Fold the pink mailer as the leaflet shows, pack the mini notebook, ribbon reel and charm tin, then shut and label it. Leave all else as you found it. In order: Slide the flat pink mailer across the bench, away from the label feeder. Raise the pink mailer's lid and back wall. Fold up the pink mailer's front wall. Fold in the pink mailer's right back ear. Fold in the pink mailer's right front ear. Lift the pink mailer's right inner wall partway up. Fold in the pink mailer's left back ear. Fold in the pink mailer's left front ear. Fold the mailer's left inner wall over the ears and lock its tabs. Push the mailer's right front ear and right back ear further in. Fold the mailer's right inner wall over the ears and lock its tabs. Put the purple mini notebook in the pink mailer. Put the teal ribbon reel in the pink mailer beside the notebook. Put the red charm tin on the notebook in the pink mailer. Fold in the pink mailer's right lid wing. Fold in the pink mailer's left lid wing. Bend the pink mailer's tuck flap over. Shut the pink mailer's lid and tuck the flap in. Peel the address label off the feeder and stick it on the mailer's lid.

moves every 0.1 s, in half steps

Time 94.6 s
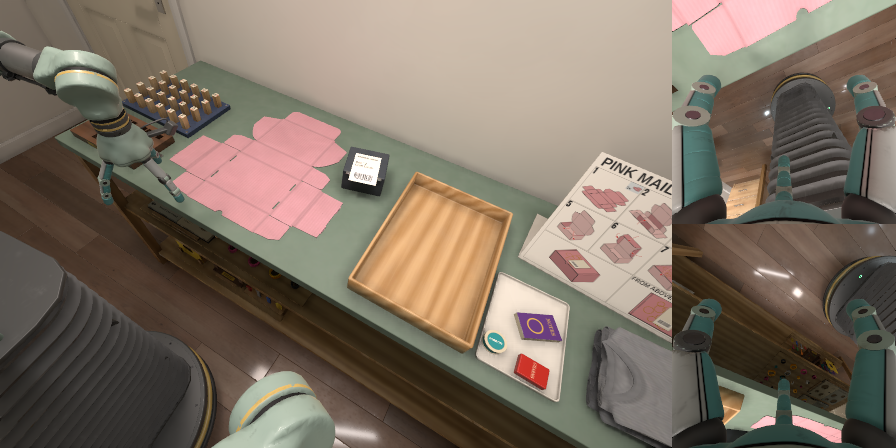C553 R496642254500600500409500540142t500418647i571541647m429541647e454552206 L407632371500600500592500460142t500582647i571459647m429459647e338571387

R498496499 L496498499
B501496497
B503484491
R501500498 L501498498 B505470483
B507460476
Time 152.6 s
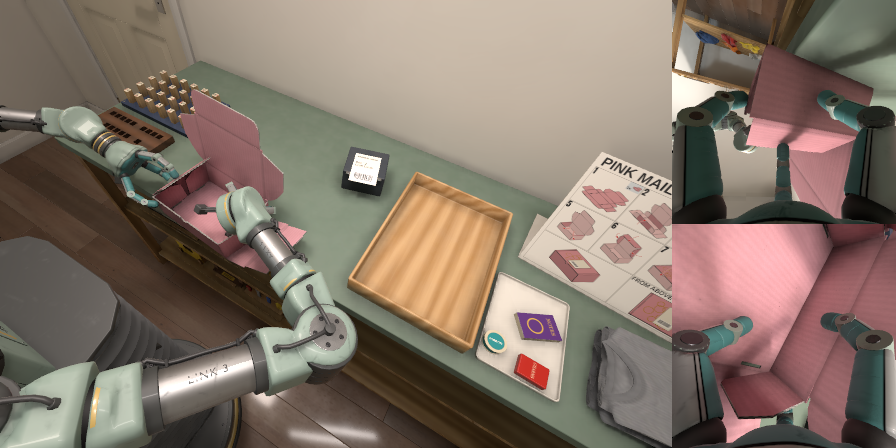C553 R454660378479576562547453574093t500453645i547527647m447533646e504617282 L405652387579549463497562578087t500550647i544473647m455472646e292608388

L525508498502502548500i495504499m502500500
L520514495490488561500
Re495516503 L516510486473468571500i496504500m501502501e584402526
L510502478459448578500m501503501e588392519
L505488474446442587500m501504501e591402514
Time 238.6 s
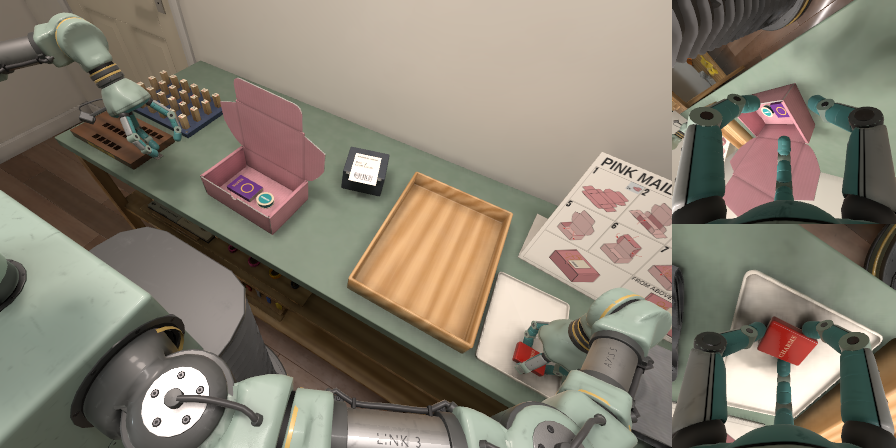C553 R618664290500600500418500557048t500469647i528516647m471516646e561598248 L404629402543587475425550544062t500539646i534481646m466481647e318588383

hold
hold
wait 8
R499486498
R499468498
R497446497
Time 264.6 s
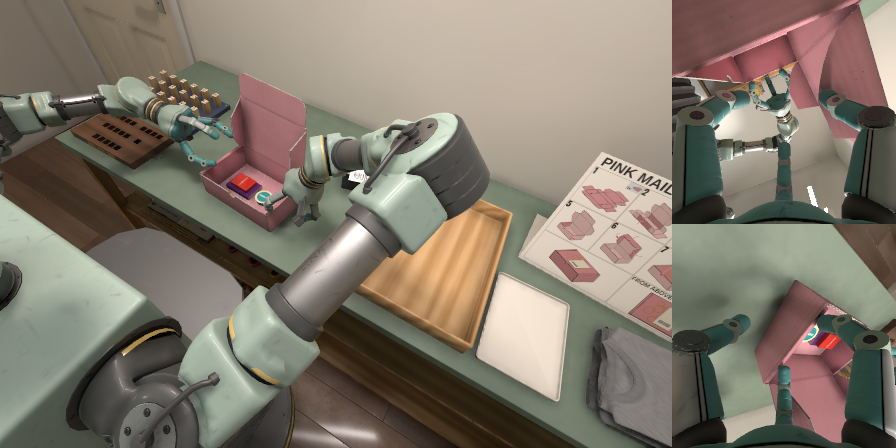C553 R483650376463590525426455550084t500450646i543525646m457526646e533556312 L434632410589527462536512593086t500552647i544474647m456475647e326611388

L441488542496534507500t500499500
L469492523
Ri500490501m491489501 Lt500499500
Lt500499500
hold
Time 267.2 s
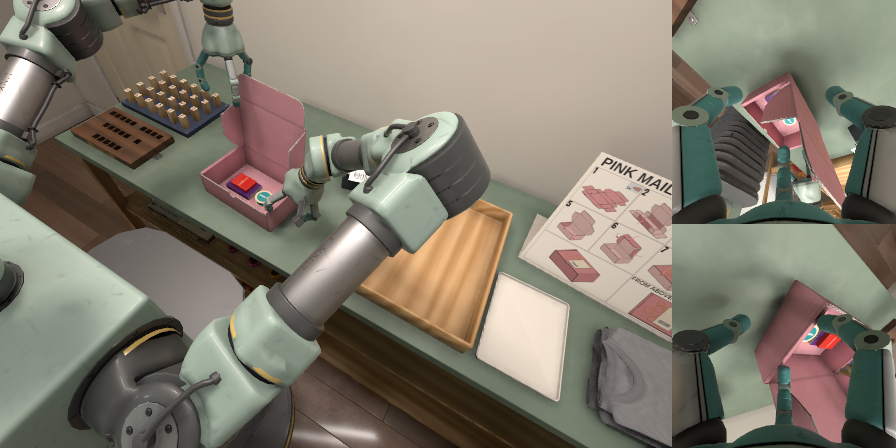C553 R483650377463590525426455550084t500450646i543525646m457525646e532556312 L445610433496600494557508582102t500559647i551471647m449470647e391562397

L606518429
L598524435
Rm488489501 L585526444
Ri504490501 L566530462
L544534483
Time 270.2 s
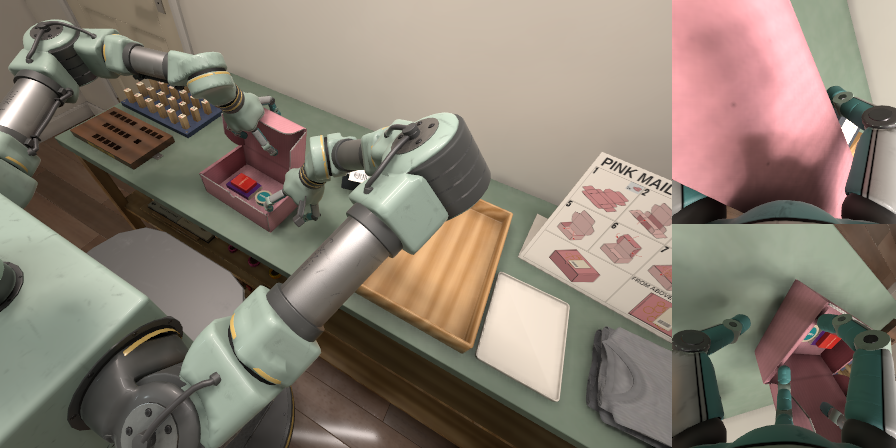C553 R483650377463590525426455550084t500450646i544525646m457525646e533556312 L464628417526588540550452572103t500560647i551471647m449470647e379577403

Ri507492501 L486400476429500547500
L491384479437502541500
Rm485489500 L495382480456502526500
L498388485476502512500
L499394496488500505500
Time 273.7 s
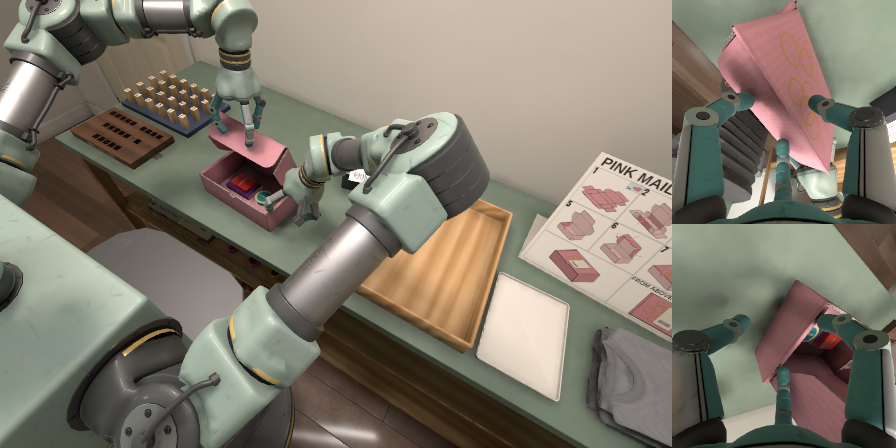C553 R483650377463590524425456550085t500450646i544525647m455525646e532556313 L455617404495599491555510583071t500540647i539476647m462476647e390564398

Rm492490501 L499504502i504498500m495498500
Ri507493501 Li500501500m499501500
Li498503500m502504500
Rm492489501 Li496505500m504505500
Li494506500m506506500
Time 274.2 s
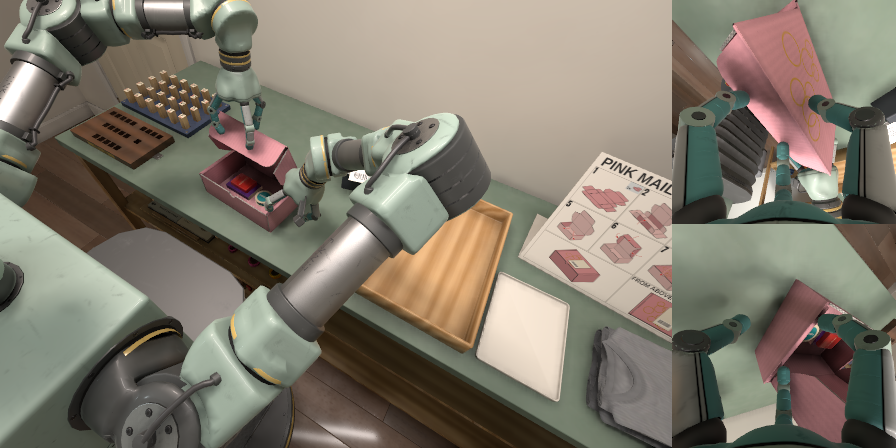C553 R484650377463590525426455550086t500450646i544525647m455525646e533556312 L455618404494599491555510583078t500540647i543474647m456473647e390564398

Rm493489501 Li492506500m508507500
Li492506499m508507499
Li493506499m507506499
Li494505499m507505499
hold
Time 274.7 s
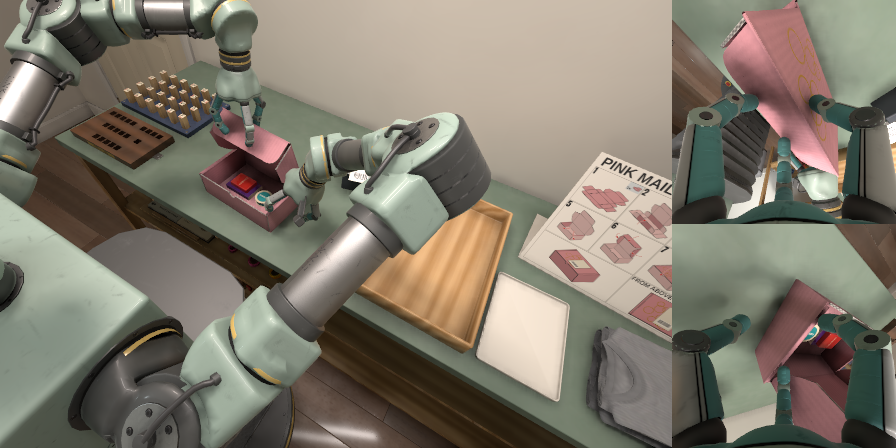C553 R484650377463590525426455550086t500450646i544525646m455525647e533556312 L455618404495599491555510583065t500540647i535480647m464480647e390564398

Rm493489501
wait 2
Rm494489501 Li499502500
Rm494489500
Li500501500
Ri506493501 Lm501502500
Li501501500m500501500
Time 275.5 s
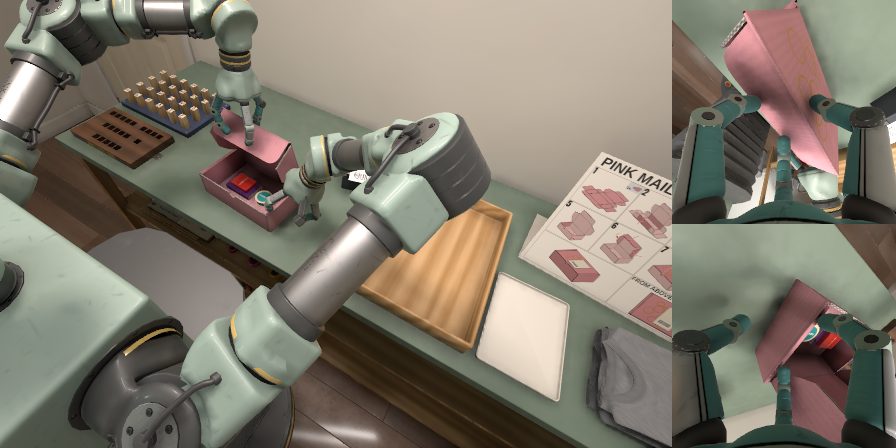C553 R484650377463590525426455550086t500450646i544525646m455525646e533556312 L455618404495599491555510583062t500541647i533481647m467481647e390564398

Lt500499500
hold
Rm495489501 L493512494505500497500i502500500m499501500
Ri505492501 L481532476512500493500
L470556459527500484500e434546522
L462570449542500474500m499501500
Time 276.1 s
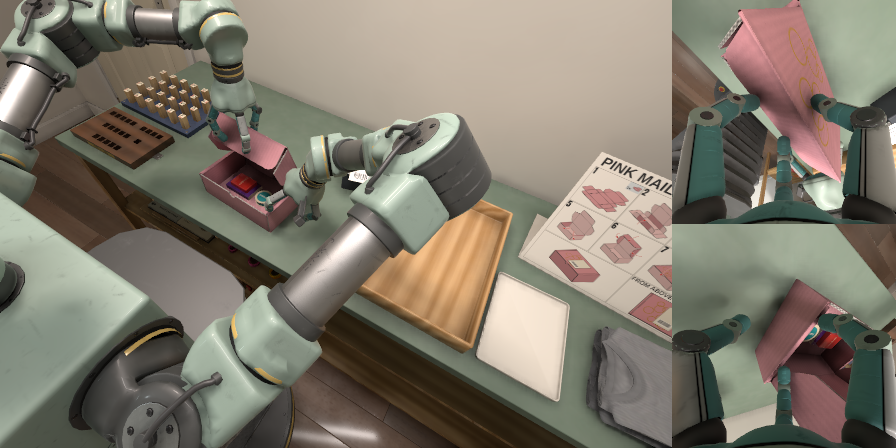C553 R484650377463590525426455550086t500450646i545526646m456525646e533556312 L453622401500600501556499583066t500545647i535481646m466480646e385567400

L459580444553500464500m499501500
L458590441556500461500t500492499i496502499m503503499
L460594442551500462500t500476497i485508496m515508496
L464590447544500468500t500456494i472515489m528515489
Ri501496500 L476576456538500473500t500450488i466519481m534519481
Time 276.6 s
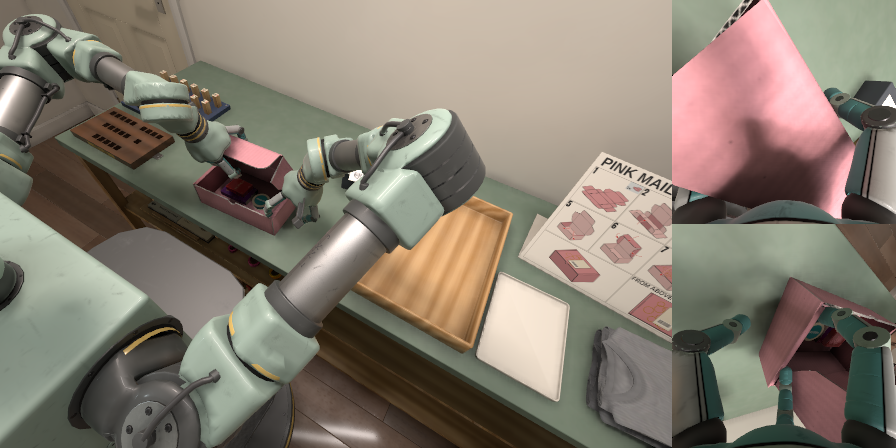C553 R483652376464590524424457549088t500450646i549520647m456529647e532556314 L448635393527588540548452573044t500555646i515491640m485491640e371577403

Ri499497500m494485501 L480566468527500482500t500454488i477513487m523513487
Ri499499499 L482556475517500492500t500462491i496503499m504502499
Ri498500499m496482499 L488544484504502499500t500470494i507493507m492493507
Ri498501499m496481498 L489532493t500477497i513489509m486489509
Ri498501499m497480498 L492524498t500479497i515490507m484490508
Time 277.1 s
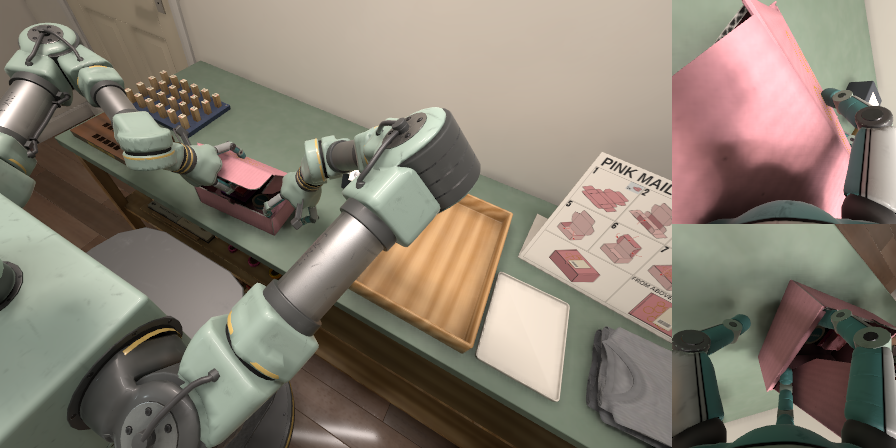C553 R482653376465591523424458549088t500450646i547520646m455530647e531556315 L446641389535578553542437565042t500554648i515492642m486492641e375580403

Ri497502500m497479498 Lt500471494i503498501m497498501
Ri497504500m497478498 Lt500459489i485508491m515509491
Ri498504500m498478498 Lt500454486i478512486m522513485
Rm498477497 Lt500460489i488506493m512507493
Rm498476497 Lt500465491i502498502m498499502
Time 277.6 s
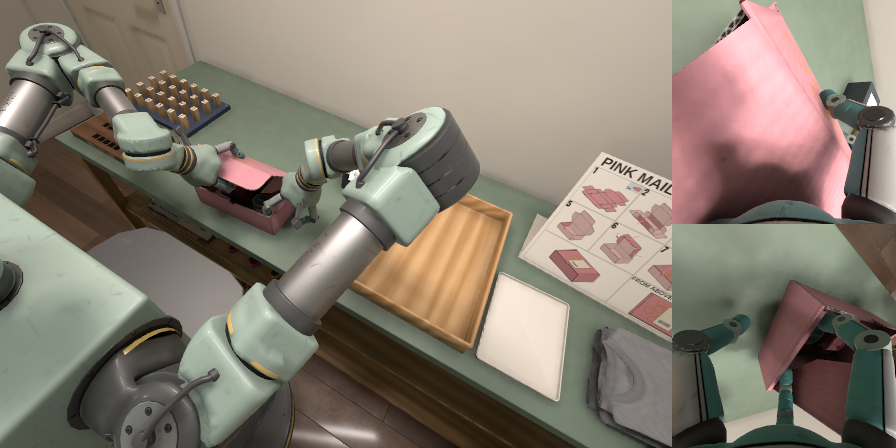C553 R482653376465591523424458549086t500450646i544525646m455529647e531556315 L446640390535577553541436565027t500552647i506499635m494499635e375580403

Lt500470494i507493506m493494506
Rm498475497 Lt500485498i522485510m477485510
Rm498474497 Lt500502500i538477510m462477510
Rm499473497 Lt500506499i538478505m462477506
L497514503492502508500t500504499i532481499
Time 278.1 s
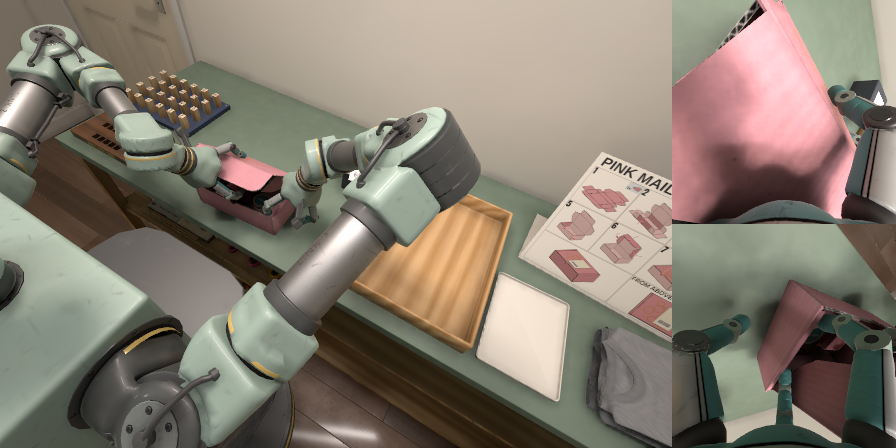C553 R482653377465591523424457549086t500450646i544525646m454527646e531556315 L446642389533579551543439566094t500563646i545475647m456474648e375581403

Rm500473497 Li522487497m488493499
Lt500496500i514491497
Rm502475497 Lt500493501
Rm503476497 L499498502495500503500t500492501i502498499
Rm504476497 L501492502492498506500t500490501i499501500
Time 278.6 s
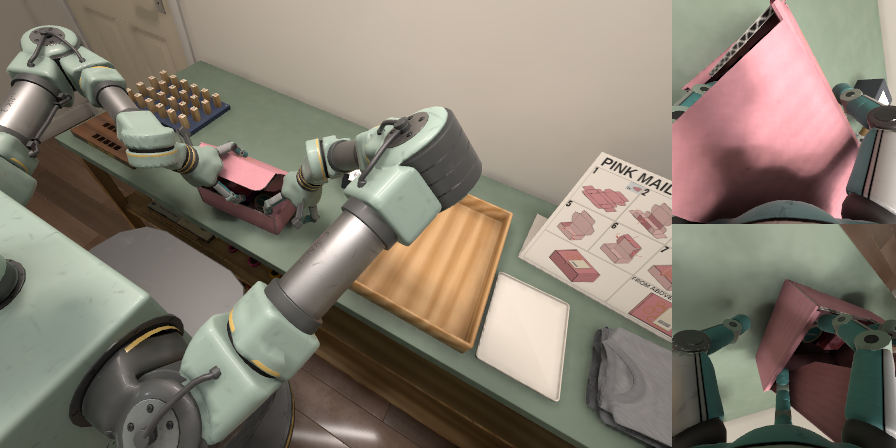C553 R483653377464590524424457549086t500450646i544525646m453525646e531556314 L446642390533581549545441567115t500566646i562464644m449470647e374581404

L502482507490496508500t500489501i492505503m505503500
Rm505476497 L506472508487494509500t500483501i482511503m514508500
Rm505477497 L510462511485492510500t500475500i472516502m523513498
Rm505479497 L513454512485492510500t500473498i472516498m524514496
R506498491 L515450514485490509500t500481499i488507500m510506499
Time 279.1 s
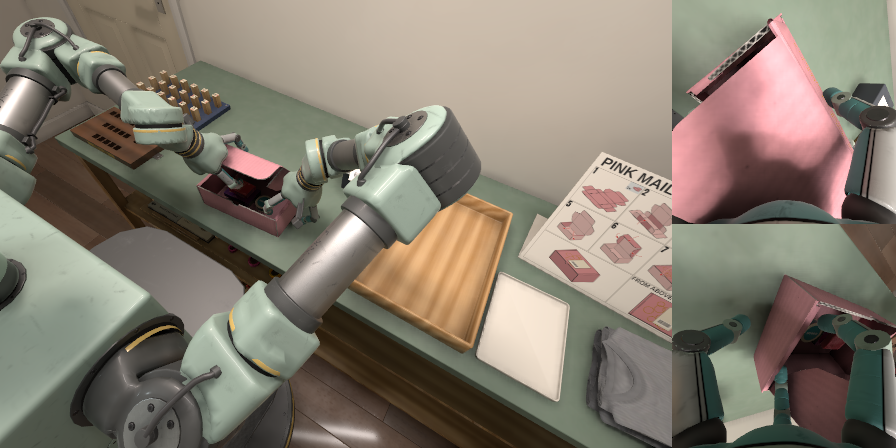C553 R483653377465591523424458550082t500450646i544525646m457519646e531556315 L448636392527586544545448573066t500554647i533481646m472484644e374578403

R506480491m502482498 L517446515488488507500i499501500m501500500
R508462492m500484498 L517448515490486506500t500491499i508496501m492495502
R510452492m500489499 L517452513495486503500t500493500i504498500m495497501
R513454491498496499500m499494499 L512462509t500489499i499501499m501501500
R515462491498488499500m499499500 Lt500492500i498501499m502502500
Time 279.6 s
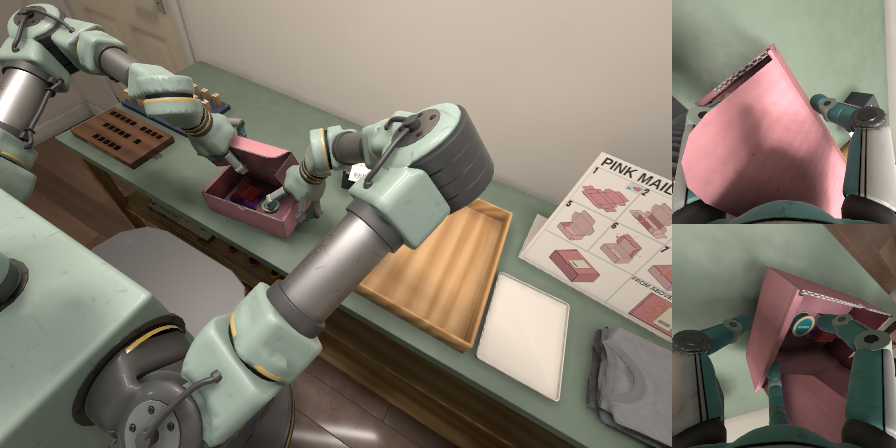C553 R485647375465591521424459551080t500450646i544525646m457507645e532553311 L451628394521588542540453579062t500540646i535480646m469482646e376572402

R517470492498480499500m498504500 Lt500496500m502501500
R519476493500474500500m497507500 L502494501t500497500
R516482494500478500500m497508500 Li501499500
R510488494m497508501 Lm499500500
Rm497508501 Lm500500501
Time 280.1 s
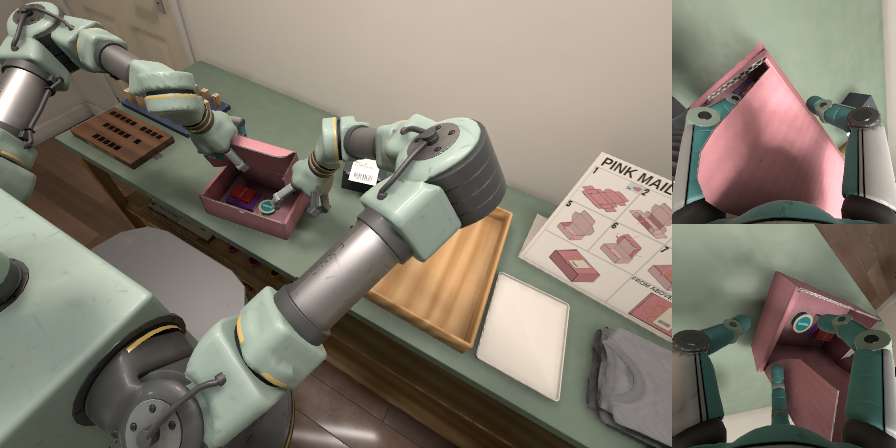C553 R488643374462591516418459541083t500450646i544525646m455516646e535555309 L451627395521588542539453579059t500537647i535479646m469482646e376571401

Rm498508501
Rm499507500
Rm500507500
Rm499504500
Rm500504500
Rm501504500
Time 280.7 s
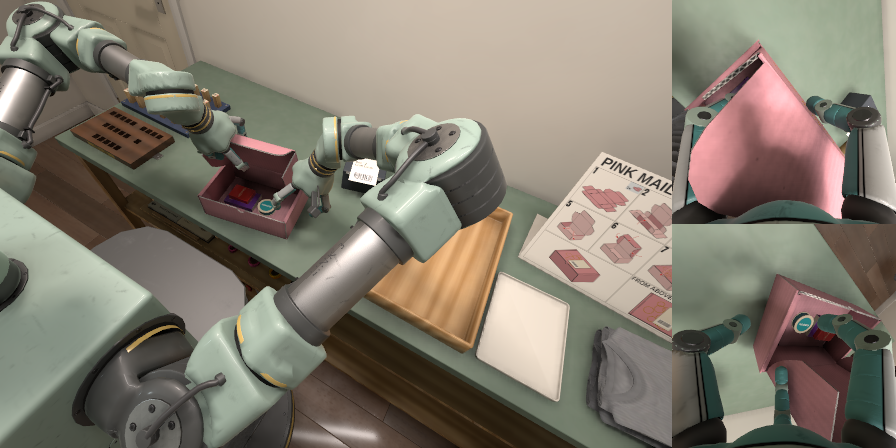C553 R488643374462591516418459541085t500450646i544525646m453522646e535555308 L451627395521588542539453579060t500537647i535479646m469482647e376571401

Rm501505500
Rm502505500
Rm502504500
hold
hold
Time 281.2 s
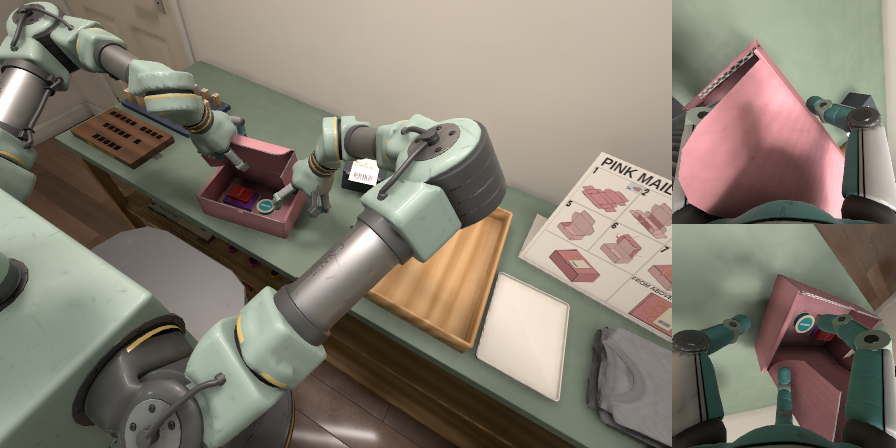C553 R488643374462591516418459541085t500450646i544525646m455526646e535555308 L451627395521588542539453579059t500537646i535479646m469482647e376571401

R507498498501494502500m501502500
R514502495503488505500
R522506495504484507500m501501500
R524510496504484509500
R521512499504486507500m500498500
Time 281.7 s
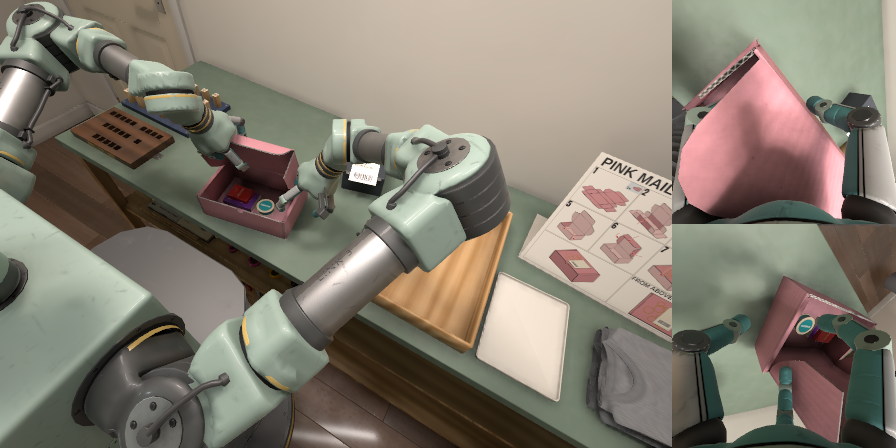C553 R490644374458590515417456534085t500450646i544525646m456528646e539559307 L451627395521588542539453579059t500537646i535479646m469482647e376571401

R513514499
R504518499m500498500 L499498498
R498522499501498502500
R498524499
R498524499
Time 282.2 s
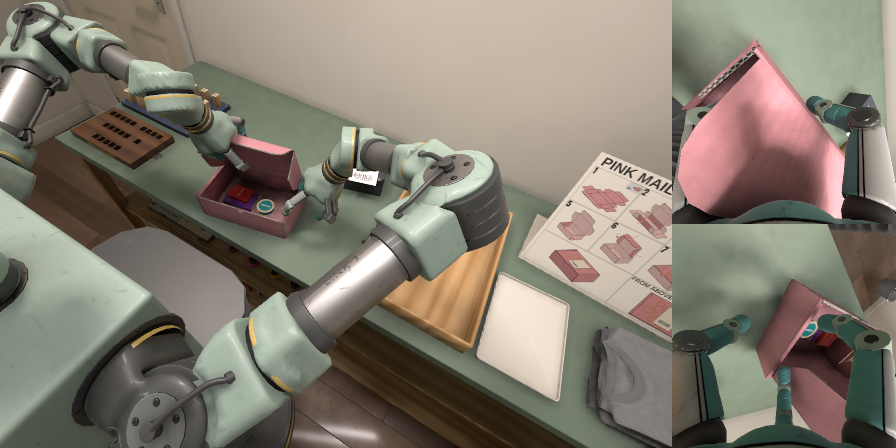C553 R492648374455588514417453530085t500450646i544525646m456526646e541564307 L451627395521588542539453579059t500537646i535479646m469482647e376571401

R499526498
R499526498
R499526496
R499530496
Ri500498501m499497501
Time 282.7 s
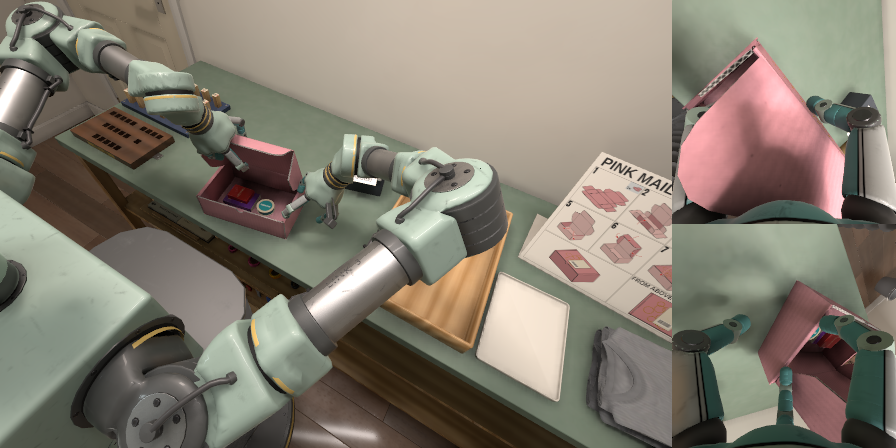C553 R492651374454588516418452530087t500450646i544528645m457529646e542566307 L451627394521588542539453579060t500537647i535479646m469482647e376571401

R497528497m499495501
Ri500495502m500494501
Ri500494502m500493502
Ri500493502
Rm500492502
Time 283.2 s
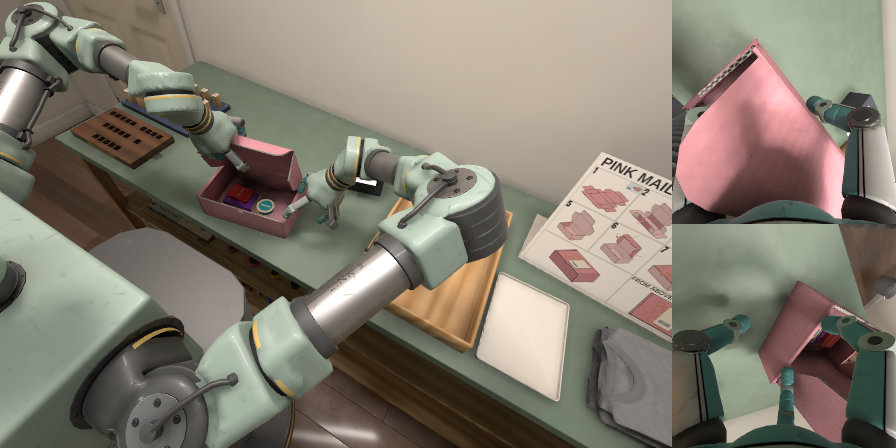C553 R493651374453587516418450529088t500450646i545529645m457530646e543568307 L451627394521588542539453579060t500537647i535479646m469482647e376571401

Ri499491502m499491502 L500496500502498499500
L509480504512496493500t500499500m499499500
Ri499490502m499490502 L519464505526494486500t500502500i500500501m497498500
Ri499489503m499489502 L523450498538490483500t500503500i499501501m496498500
Rm498489502 L525446484542488480500t500503500
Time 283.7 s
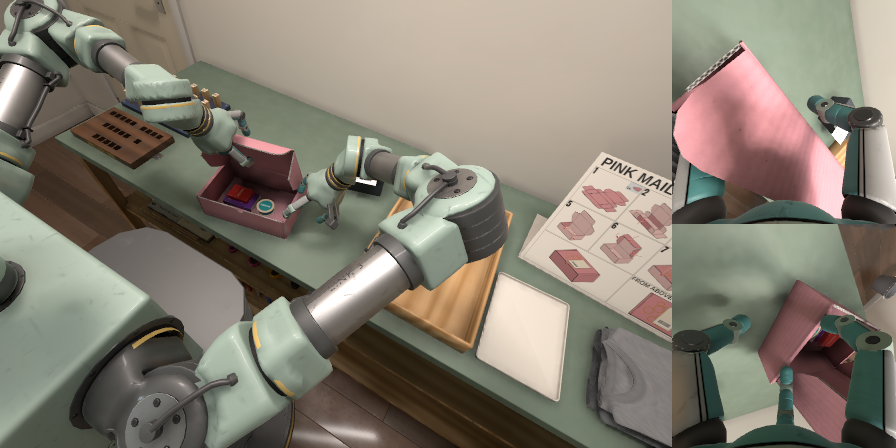C553 R493651375452586516419450529086t500450646i545528647m457528647e543568307 L454622395525580555533440573063t500539647i535480647m467481647e380568400

Ri498489502m498488501 L520448464538488483500
Ri498488502m498488501 L516450446528488487500e578422457
Ri498488501 L514452433514486495500e575416450
Ri498488501m497488501 L513450429500486500500
Rm497488500 L506448438481490507500
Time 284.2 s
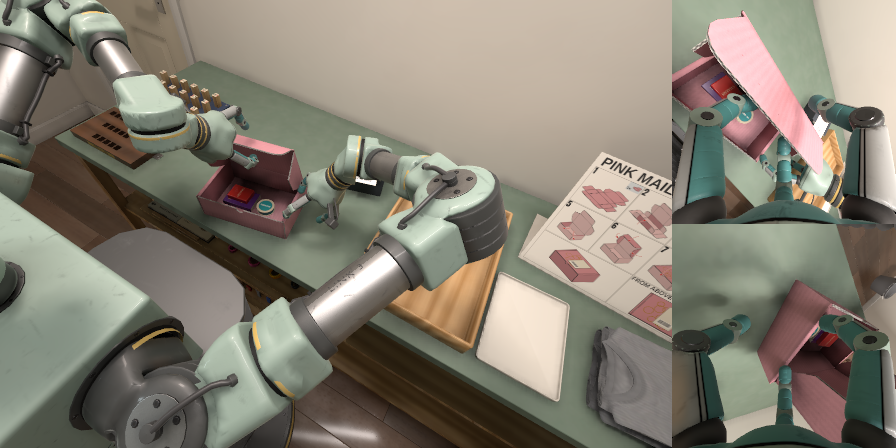C553 R493651374452586516419450529086t500450646i544527647m457527647e543568307 L457612384523570567523429566063t500540646i534480647m466480647e394553392

Ri499487500 L498444452466494512500
Ri499487500m497488500 L495438478450496518500
L499434502439498521500
Ri499487500m497488500 L509442529432500523500
Rm497488500 L516454548428502522500
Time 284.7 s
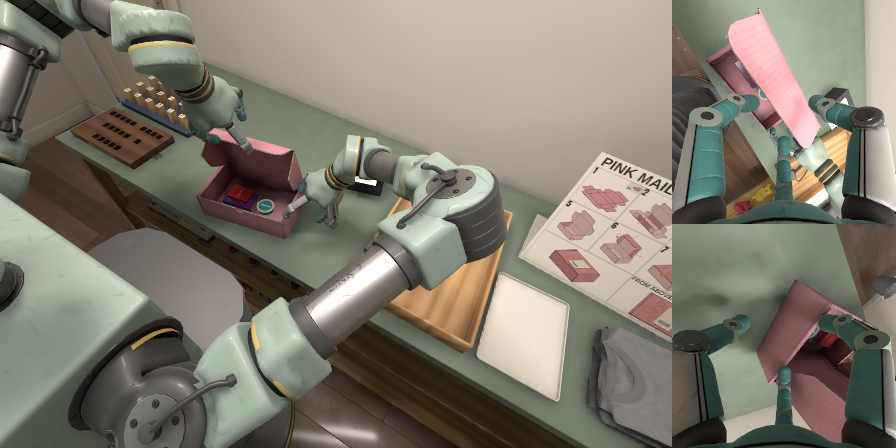C553 R492651375452586516419450529085t500450646i544526646m456526647e543568307 L458601381511592539528460587063t500540646i534480647m466480647e390550392

L521480561428502520500
L522498566433502517500
Ri499487500 L516508550453500512500
Ri499487501 L509506529473500507500
hold
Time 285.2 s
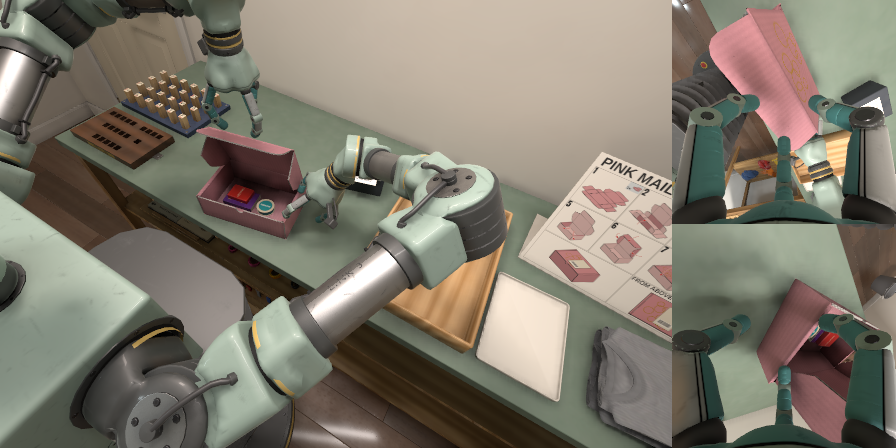C553 R492651375452586516419450529085t500450646i544526646m457525646e543568307 L461600390501600504531496595063t500540646i534480647m466480647e391555394

Ri498487501
hold
Ri498486501m496488501
hold
hold
L501500504
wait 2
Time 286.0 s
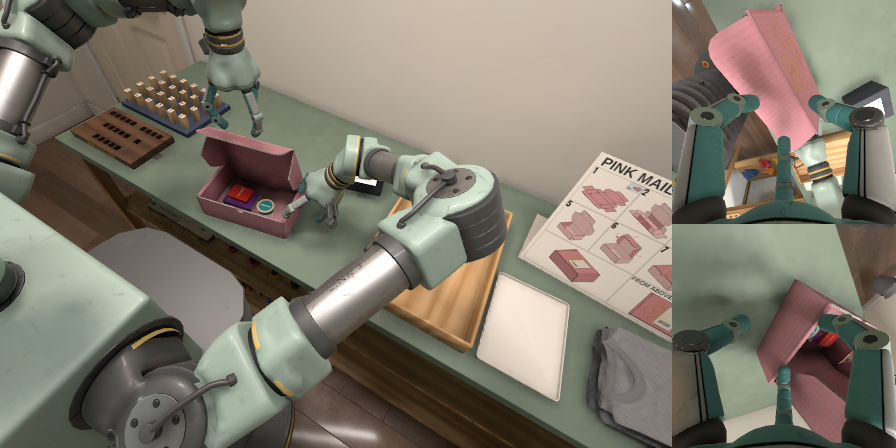C553 R492651375452586516419450529085t500450646i544526647m456525647e543568307 L461600390501600503531496595063t500540646i534480647m466480647e392555394

L499500502
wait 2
L500524506484500504500
Ri498486500 L503546511473500509500
L500556506473500509500
Ri499486500 L498550493
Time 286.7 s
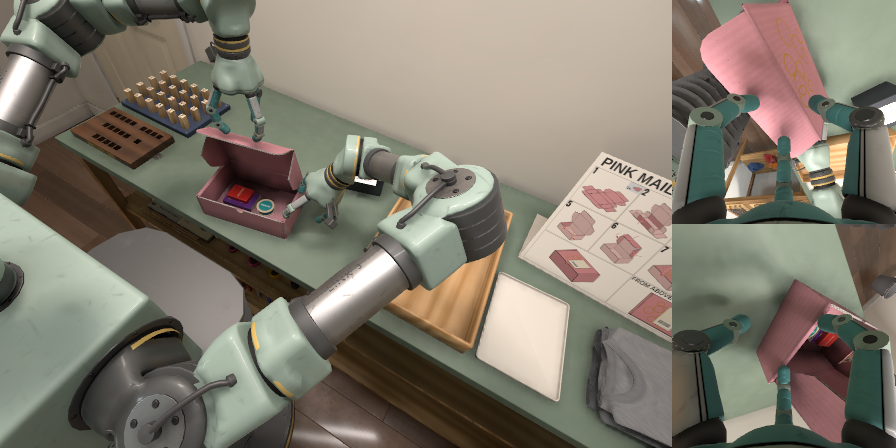C553 R492650375452586516419450529085t500450646i544525647m456525647e543568307 L461606391498600493531507595063t500540646i534480647m466480647e393560396

R499530496m496489500 L494542484
L493540481
L493542486
L496544491
L498544493
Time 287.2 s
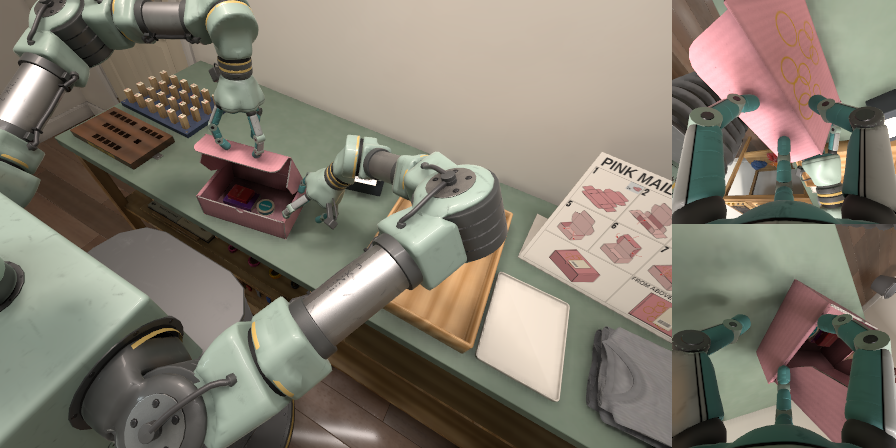C553 R492651375452586516419450529085t500450646i544525646m456525646e543568307 L460614388497599490531510595063t500540646i534480647m466480647e393566398

L497544495
L498544493505500497500
L496544491509500496500i501501499
L498534493i501502499
Lm499502500
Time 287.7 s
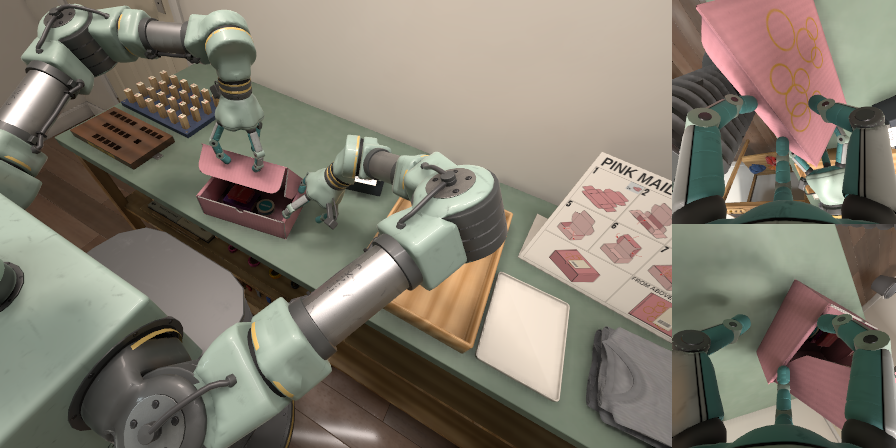C553 R492650374452586516419450529084t500450646i543525646m456525646e543568307 L459622386498600492531508595065t500540646i535478646m466478647e392571400

Li500504500
Rm496490500 Lm498503500
Ri500487500 Li500505500m498504500
hold
Rm498493501 Lm498504500
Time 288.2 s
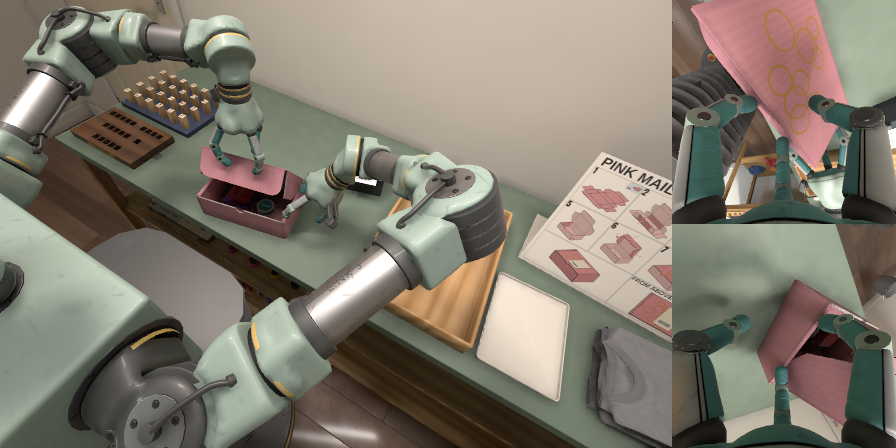C553 R492651375452586516419450530085t500450646i544526646m454521646e543568307 L459623386498600493531507595065t500540646i535478646m466478646e392571400

Ri499485500m498494501 Li500505501m498504500
L499504502i500505501m498504500
L496514493498500501500i500505501m498504500
Rm499495501 L493528480495500503500i500505500
Ri498484501m499496502 L489544470504500499500i500505500
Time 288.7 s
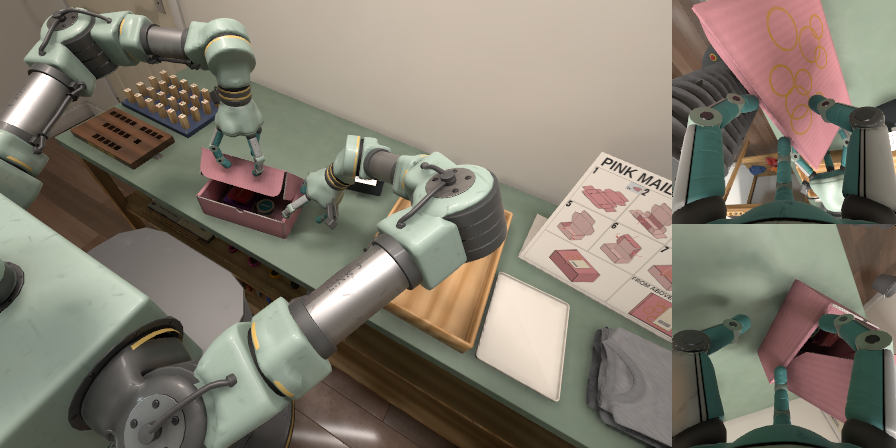C553 R492651375452586516419450530086t500450646i545526646m454521646e543568307 L459625384497600492531508595064t500540646i535480647m465480646e392573400

Rm500497502 L487556463520500493500
L487562463537500487500
Rm500498501 L486564465546500483500
Ri497483500m500499501 L489562470548500482500m500502501
L490558475546500483500
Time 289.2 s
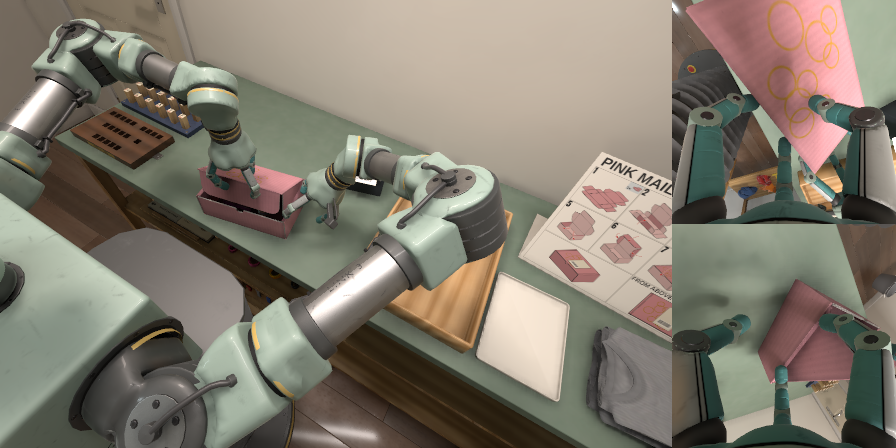C553 R493651375452586516419450530086t500450646i545527647m454522647e543568307 L456636378504599513531486594064t500540646i535480647m464480646e392577401

Rm501500501 L493546481539500486500i500504500
Rm501500501 L495534486530500487500
Ri496482499m501501500 L498522493m501502500
Rm502502500 L499512498i500503500
hold
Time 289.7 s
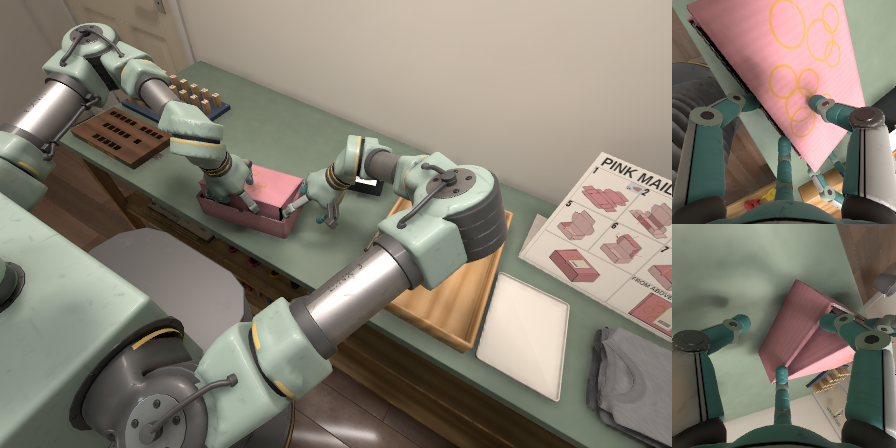C553 R493651375452586516419450531086t500450646i545527647m455523646e543568307 L456642375510594532529467590064t500540646i535481647m465480647e396578401

Ri495481499m502503501
Rm503503501 Li500503499m501502499
hold
Ri496486500 L499498504502502499500m501501499
Ri500506501m503496502 L499498504i499501500m500501500
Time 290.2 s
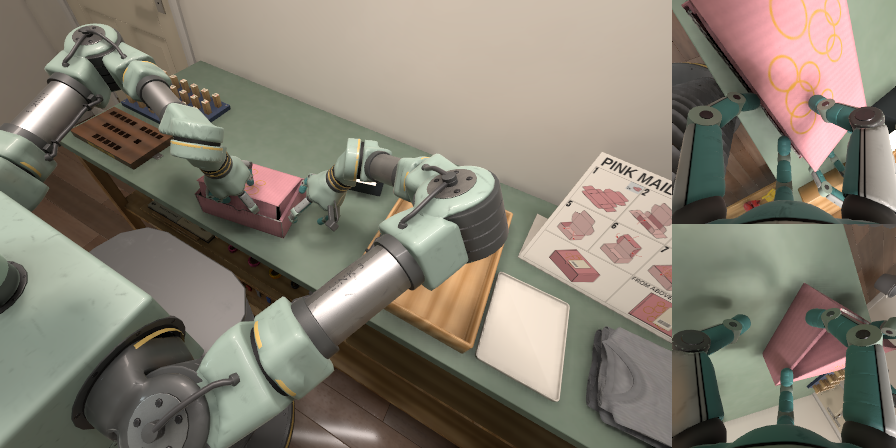C553 R493652375453587517419450530082t500450646i541509646m455531645e543568307 L456643375510594532529466590063t500540646i536482646m466481646e396578401

Rt500502500i494510501
Rt500510500i485505500m508490501 L500500500491500504500i499501500
Rt500512500i486499500m509490501 L499504498475500508500i499501500m499501500
Rt500512500i488496500 L497510495466498510500i499500500
Rt500512500i490495500m510490501 L496514491466500510500i500499500m499499500
